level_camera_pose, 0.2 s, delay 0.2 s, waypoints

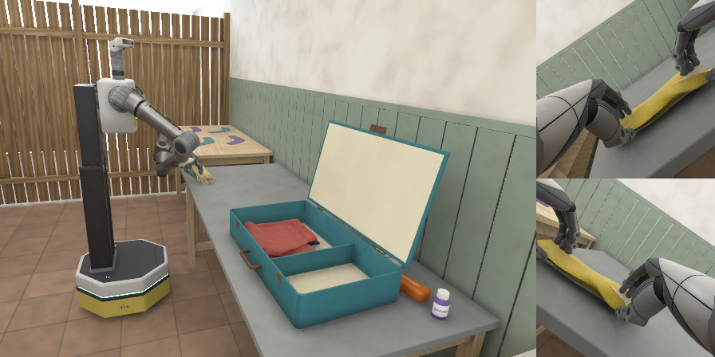R -409 636 2034, 44 85 30, 75 -53 40, 27, tips 15 29 134, 25 73 136, 7 72 135, -11 72 132. L -465 636 2199, 52 85 5, -84 53 -16, 29, tips 15 -29 134, 25 -74 136, 7 -74 135, -12 -73 132. Base. Camera 685, 1 30 95, 100 -5 0
R398659758544585530575447540027t500500500i500500500m500500500r500500500 L384659800552585505416553484029t500500500i500500500m500500500r500500500 B500500500

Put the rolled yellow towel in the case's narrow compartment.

R395654758534591523581459543034t500496500i499503499m500504500r500504500 L381654799541591503411540481035t500504500i501496499m500498500r500498500
